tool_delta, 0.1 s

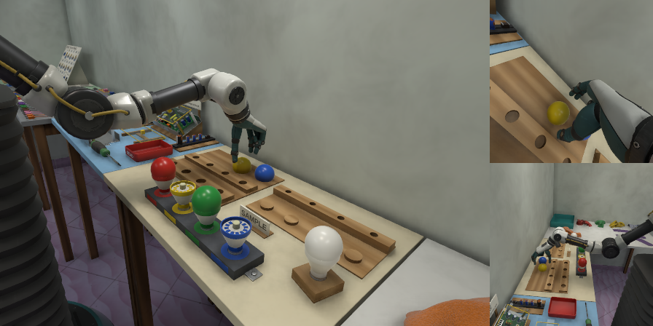R 13 311 809, 0 100 0, 58 0 82, 78, tips 15 1 125, 24 93 126, 6 94 125, -10 40 66, -21 39 60. Base. Camera 372, 2 39 92, 100 -4 0

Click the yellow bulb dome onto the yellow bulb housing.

R506501517500500500491t500504500i500496500m500495500r500500500l500500500 B500500500
